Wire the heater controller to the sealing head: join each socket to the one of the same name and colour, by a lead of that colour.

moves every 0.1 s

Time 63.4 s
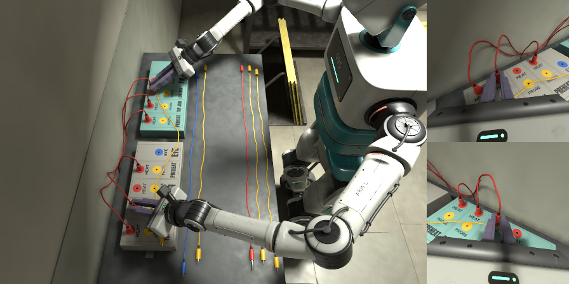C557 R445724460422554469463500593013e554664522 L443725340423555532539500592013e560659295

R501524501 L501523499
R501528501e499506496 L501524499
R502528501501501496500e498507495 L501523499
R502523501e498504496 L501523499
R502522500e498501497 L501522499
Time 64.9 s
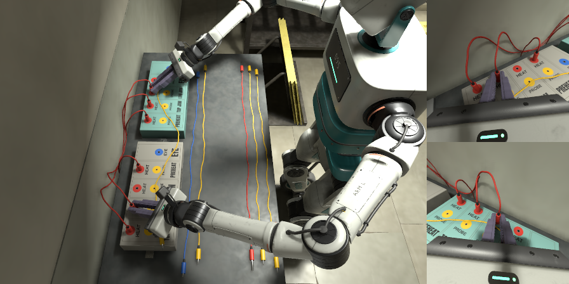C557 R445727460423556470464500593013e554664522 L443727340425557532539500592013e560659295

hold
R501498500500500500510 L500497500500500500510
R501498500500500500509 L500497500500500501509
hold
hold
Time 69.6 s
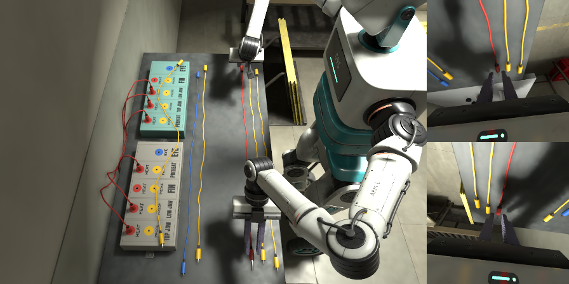C557 R535736505501582557400500502022e559643527 L533736309499582443600500498022e567649289

hold
R499505500500501500500 L500505501
R499511501 L501511501499499500500
R499513501 L501513500
R500512500 L500512500
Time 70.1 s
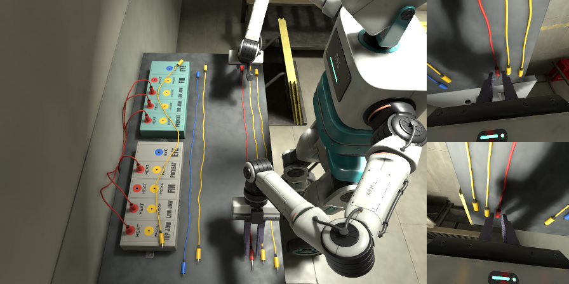C557 R535739506501582557400500502022e558645527 L533739309500581442600500499022e566650290

R500509499 L500509500
R500506500 L500506500
hold
hold
hold
hold
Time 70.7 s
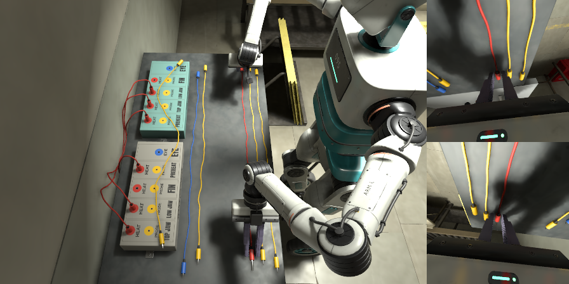C557 R535743506501582557400500502022e557647526 L533743309500581442600500499022e565651291

R500500500500500499478 L500500500500500500478
hold
R499500500500500500500
hold
hold
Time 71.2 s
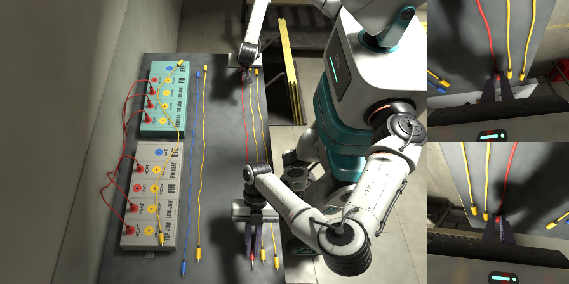C557 R535743506502582557400500502013e557647526 L533743309500581442600500499012e565651291

hold
R500498499 L500498501501500500500
R500489498497502500500 L499489502504498500500
R499478497493505500500 L498478503507495500500
R496469496490508501500 L496469504509492500500
R492463495488510501500 L492463504511491501500
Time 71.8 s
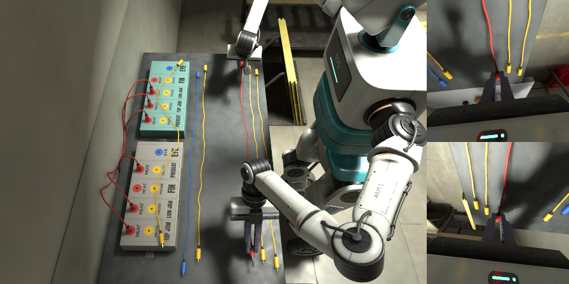C557 R534734504504587549400500509013e563642531 L532734311503587450600500506012e570648287

R487461495487510501500 L487461504513490502500
R483461495486511502500 L484461505515489502500e513487495
R480463495486512503500 L480463505515488502500
R478466495486511504500 L477465506514488504500
R476468495485511504500 L476468505514489504500
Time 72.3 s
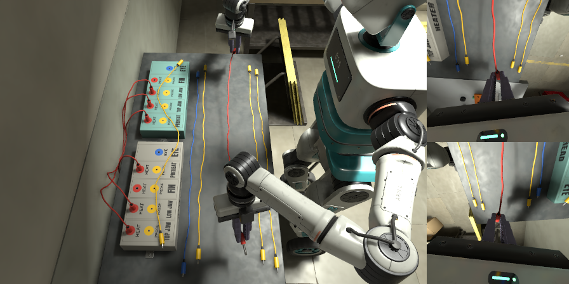C557 R524713502507597522405500530013e573637538 L522713314507597477596500527012e577642284

R474469495485511505500 L474469504514489505500
R471472495486512506500 L471472505514489506500
R470474495487512507500e503495500 L469474505513489507500
R469477494487511507500e501495499 L468477505513488507500
R468479494487511508500 L468479505513488507500
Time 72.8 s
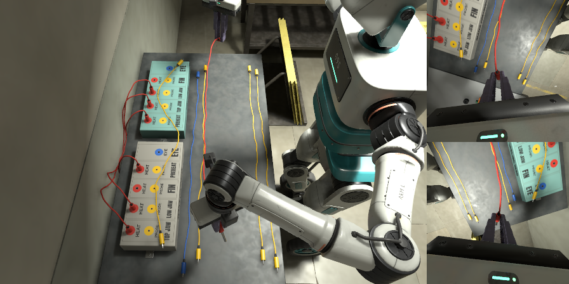C557 R508698499498600494413501550013e576635539 L506698317498600505588499547012e576640285

R467482495487511509500 L467481506513489508500
R466485495488512509500 L466485506512489509500
R464487494488512509500 L464487506512489510500e497498502
R463488493488511510500 L462488506512488511500
R463491494489511511500 L461490506511488511500
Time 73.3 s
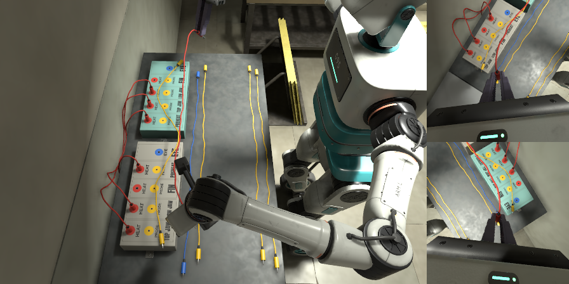C557 R491690496480595476425501566013e574636538 L489690320481595524577499563012e573639287

R462493494489512512500 L461494506511489511500
R460495494490512512500 L460496507510489512500
R459497493490511512500e496504498 L459497508510488512500
R458498492491511513500 L458498509509488513500
R458498492491512514500 L458499511509489513500
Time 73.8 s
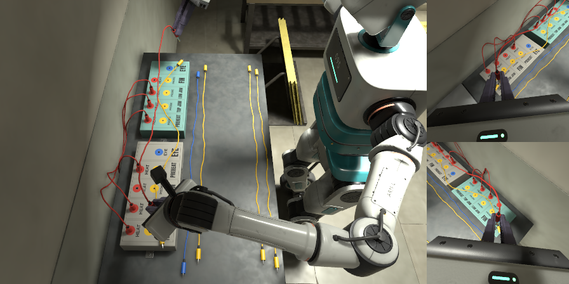C557 R467687492451580465443501582013e571639537 L464687325453581536560499580012e569643289

R457500490492512514500 L456500515508489513500
R455502489493511513500 L455501519508489514500e487504508
R456504485494510512500 L457503527506489513500
R461506482495509511500 L461506535505491511500
R471508480497507509500 L471508545503494508500
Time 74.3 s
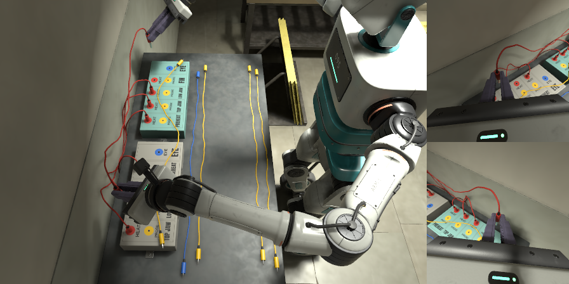C557 R443688485428562468460501592013e563643531 L441688337429562534543499590012e561645295

R484509479498504506500 L485509548502496505500
R509510482499502503500 L510509542501498503500
R528512487 L530512531501499502500
R525526492e510504510 L527527517
R510543495499500500500e499513501 L511544508
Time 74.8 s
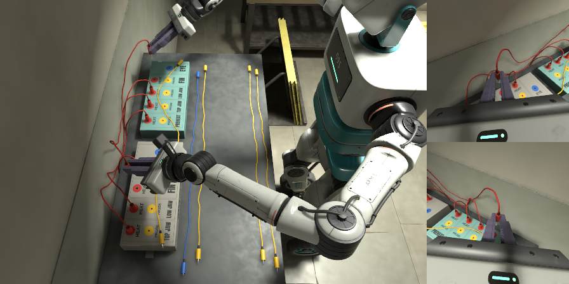C557 R447696477423556470464500593013e564644532 L446696356424557532539500592012e559645296

R498549498e493519496 L498549503
R494542500e492518494 L494541501
R495529500 L495529499
R496520500 L496520499
R497510500 L497511500
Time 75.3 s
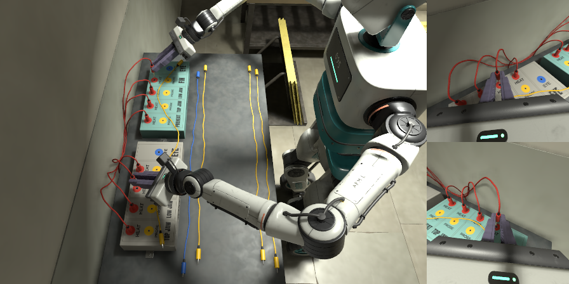C557 R445715477423556470464501593013e560652529 L444715357425557532539499592012e556653299

R499503501
hold
hold
R500503500501500500500 L500503500
R500506501 L501506500499500500500
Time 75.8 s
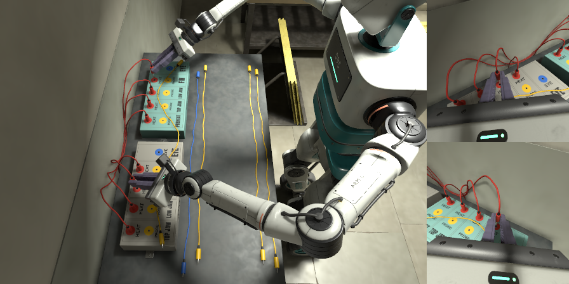C557 R445717477423556470464500593013e560653529 L443717357425557532539499592012e555654299

R500508500 L501508500
R500509500 L500509500
R499510500 L500510500
R499510500 L500510500
R500511500 L500511500
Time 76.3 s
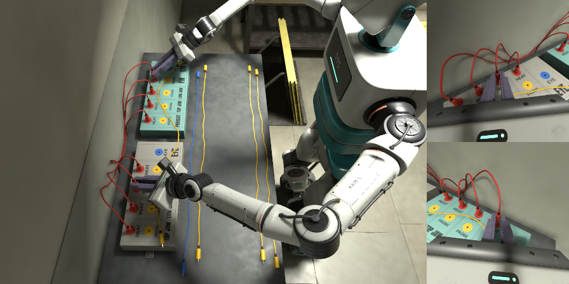C557 R445722477423556470464500593013e559656528 L444722357425558532539500592012e555657300

R500512500 L500512500e497504503
R500515500 L500516500
R500515500 L500518500
R500518501 L501519499
R500522501 L501523499
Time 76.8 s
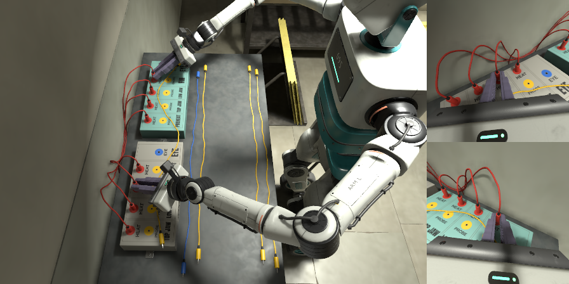C557 R445725477422555470464500593013e559661528 L444724357423556532539501592012e555660300

R501522500 L501527499
R501522501 L501527499499500497500
L501523499
R502521501 L501521499
R501515501e496491497 L501515499
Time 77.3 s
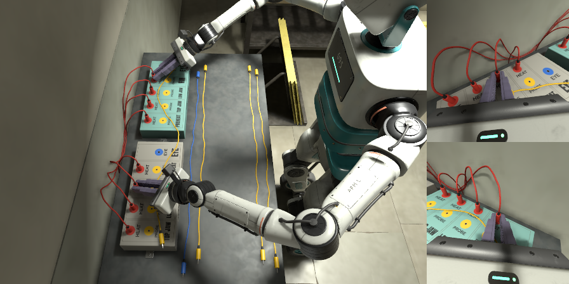C557 R445727477421553469464500593013e560664528 L443727357422554533539500592012e555663300

R501509501e496488498 L501509500
R501507501 L501507500
hold
hold
R501502501 L500502500
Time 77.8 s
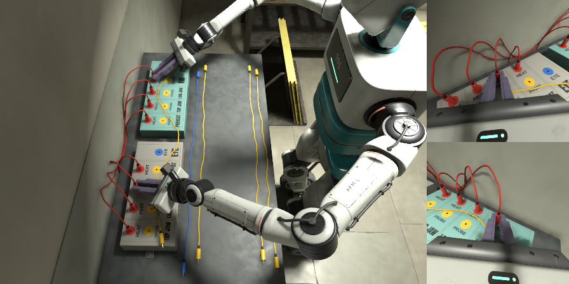C557 R445727477422555470464500593013e559661528 L443727357423555533539500592012e555662300

R501499501 L500498500
R501498500 L500497500
hold
hold
R500498501500500500514 L500497500500500500515
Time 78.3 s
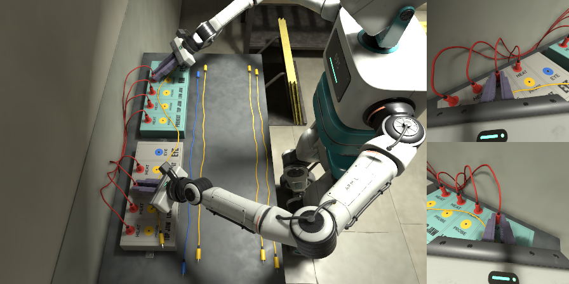C557 R445727477423556470464500593013e559659528 L443727357425557532539500592012e555660301

hold
hold
hold
hold
R501501499
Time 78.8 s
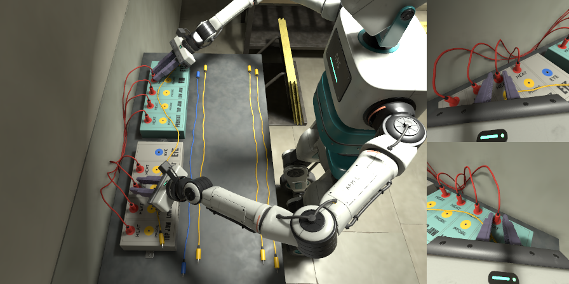C557 R445727477423556470464500593027e559659528 L443726357425557532539500592027e555659301

R504498500501499498500 L504499498499501498500
R509494504503497495500 L509494496498503496500
R513489507504496493500 L513490492496504493500
R516487509505495491500 L516488489494505490500
R517487509506494489500e508488507 L517487489494506489500
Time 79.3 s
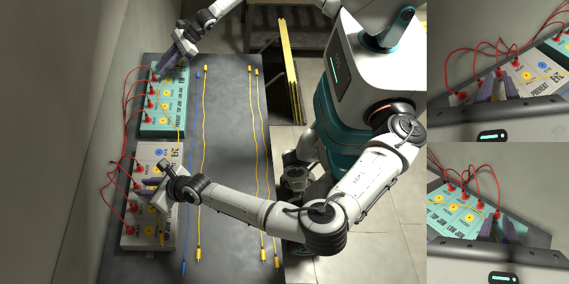C557 R451721480432567470458498591027e559646528 L449721353434568532545502589027e555649299

R517487509507492487500e506497506 L517487488493508488500
R516489509508491486500 L516488487492509487500
R513489508509491487500 L514489486491509486500
R511490509510491487500 L511491484491509487500
R509491510510491488500 L508491484490509488500
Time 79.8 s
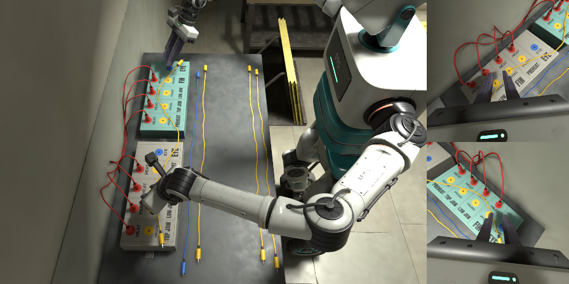C557 R458716485454584472444497583027e559643527 L456715346455584530558502581027e555643300

R507493509511491489500 L507493484489509488500
R506493509511491489500 L506493483489508488500
R506493509511491489500 L506493482489508489500
R506493510512491489500 L506493483488509490500
R506492510513491490500 L506492483488509490500
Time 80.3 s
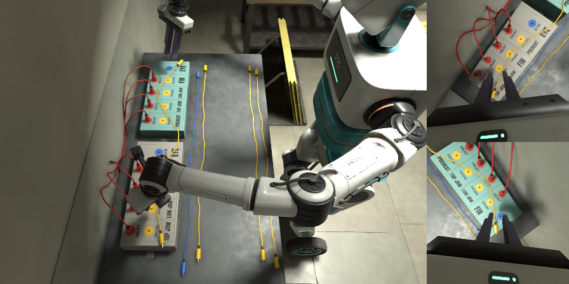C557 R462711490479597486428494569027e550639516 L460711336480597514573505568027e548640310

R505491510513492491500 L506492482488508490500
R506491510513492492500 L507491482487508491500
R507491509513491492500 L508491483486509491500
R508491509514491492500 L509490484487509492500
R508491509514491492500 L509492484487509493500
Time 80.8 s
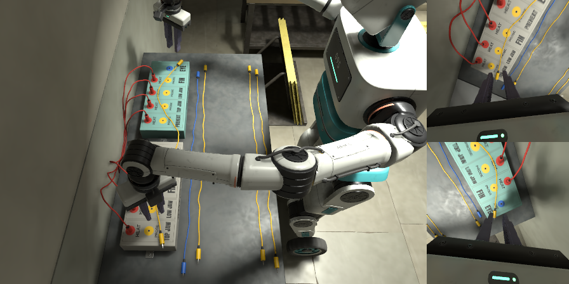C557 R465706495494600506417492556027e544636502 L464706327496600495584506555027e541637323

R508493509514491493500 L508494484486509493500
R507499507514491494500 L507499486486508493500
R505505507514491494500 L505505488486508493500
R503511506514491494500 L504511489486509494500
R502516505514490495500 L502516491486509495500
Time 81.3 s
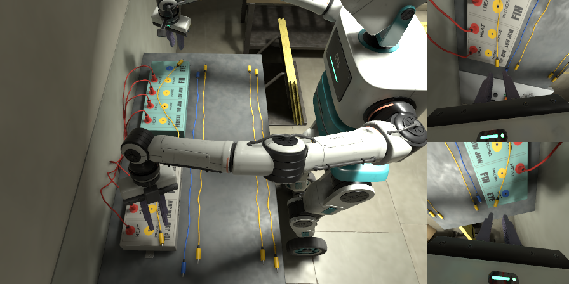C557 R469708499503594535407490536027e540637492 L468708319506594466593508536027e538638331

R501520504515490496500 L500521493485509495500
R499524502514491497500 L498524496486509496500
R498526501512492497500e496520487 L497525498488508497500
R499523501510494498500e496521491 L498523498490506498500e496519510
R499518500507496499500e498517494 L499518499493505499500e496518505
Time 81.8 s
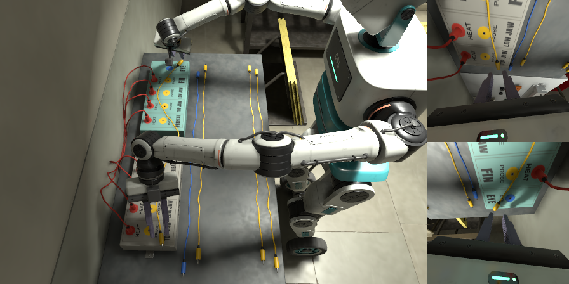C557 R469720500502583556402489519027e538646485 L467720317505583444598508520027e535647338

R500512500505497499500 L499512500496503499500e498513504
R500506500 L500506500
hold
hold
L500500500500500500500
R501500500 B501500500
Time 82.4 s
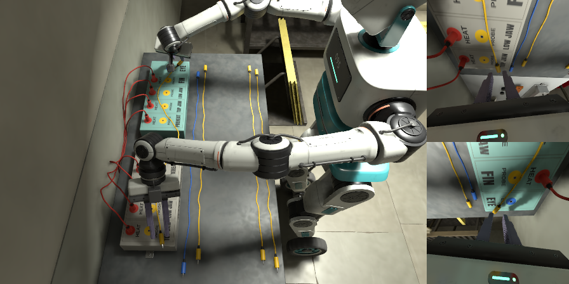C557 R468722500501581558402490517027e537649483 L467722317504582442598508518027e535650339

R504500500 L503500500 B503500500
R506500500 L507500500 B506500500
R509500500 L509500499 B510500500
R511500500 L510500500 B512500500
R511500500 L512500500 B512500500
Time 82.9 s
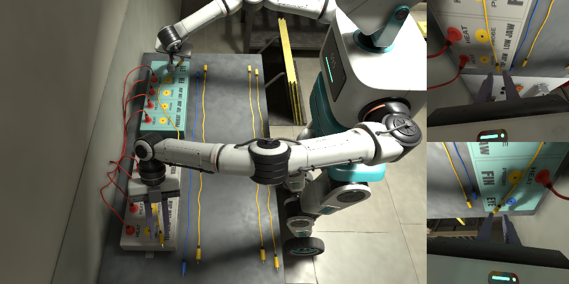C557 R468722500501581558402489517027e534646489 L466723317504582442598508518027e532647334

R511500500 L512500500 B512500500
R510500500 L510500500 B510500500
R507500500 L506500500 B507500500
L503499500
hold
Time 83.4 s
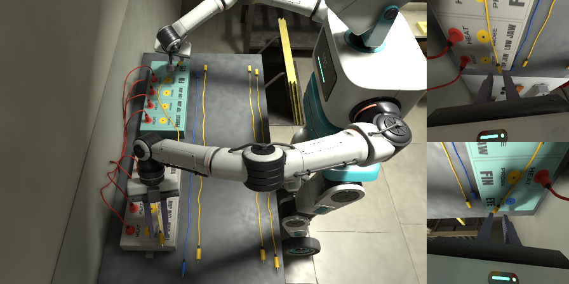C557 R468722500501581558402489517027e531643493 L466723317504582442598508518027e529644329

L501500500
hold
hold
hold
R500500500500503500500
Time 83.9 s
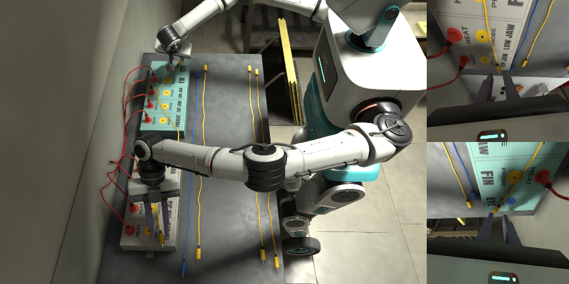C557 R468722500502581558402489517027e531643493 L466722317504582442598508518027e530644329

R501500500500505500500
R501500499500507500500
R501500499500509500500
R501500499500510500500
R500500500500509501500
